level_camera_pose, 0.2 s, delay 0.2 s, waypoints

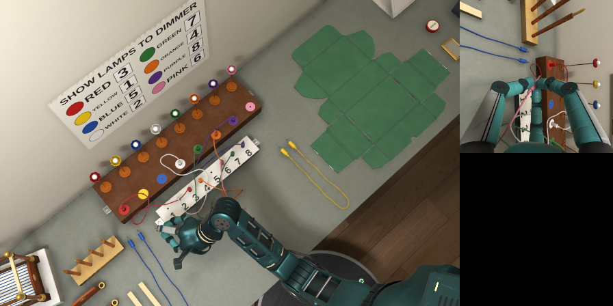R -184 1322 189, -77 61 21, -13 -47 87, 8, tips 0 -13 152, 8 5 150, -13 7 152. Base. Camera 2211, 0 96 30, 100 0 0
R454830297423561521487453587008t500500500i500500500m500500500 B500500500

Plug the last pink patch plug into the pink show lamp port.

R460831307439559553531457585004t500502499m503498499
